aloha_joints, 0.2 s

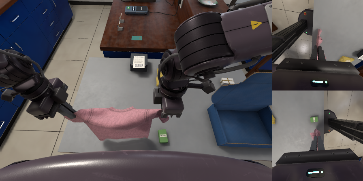R joints 132 32 -114 136 -63 31 103, 291 -94 298, -13 0 -99, -99 0 13, 2. L joints 144 79 -132 141 -78 30 64, 290 218 297, -13 -30 -95, 99 0 -13, 3. Torso joints 828. Base. Head 0 57. Camera 123 1 705, 54 0 -84, 0 -100 0
[2.512, 1.373, -2.296, 2.461, -1.358, 0.518, 1.122, 0.03, 2.300, 0.557, -1.990, 2.373, -1.099, 0.545, 1.793, 0.02, 0.828, 0.000, 0.000, 0.000, -0.001, 1.000]

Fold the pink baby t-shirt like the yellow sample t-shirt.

[2.391, 1.345, -2.283, 2.416, -1.311, 0.448, 1.103, 0.02, 2.245, 0.533, -2.038, 2.335, -1.084, 0.484, 1.756, 0.00, 0.828, 0.000, 0.000, 0.000, -0.002, 1.000]
